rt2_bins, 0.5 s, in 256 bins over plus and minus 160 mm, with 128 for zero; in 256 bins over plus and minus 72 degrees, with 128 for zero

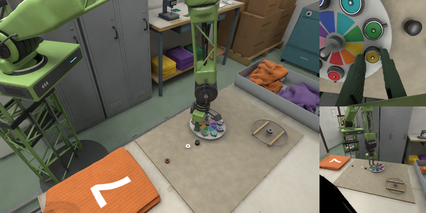R 810 70 36, 0 0 -100, -23 -97 0, 26. Base. Camera 779 -555 741, -18 71 -68, 97 24 -1

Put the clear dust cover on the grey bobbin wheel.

0 136 130 157 128 128 128 155 128 128 128
